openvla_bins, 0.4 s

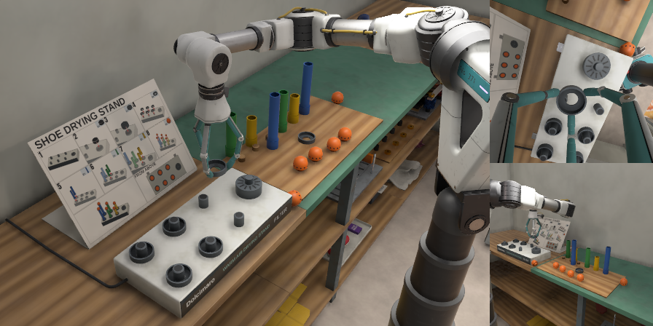R -75 7 1275, 1 81 58, 67 43 -61, 52, tips 0 -32 199, 28 17 199, -29 17 199. Base. Camera 1742, 1 -81 -58

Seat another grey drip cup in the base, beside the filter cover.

113 164 140 128 128 128 55 128 128 128 128 128 128 128 128 128 128 128 128
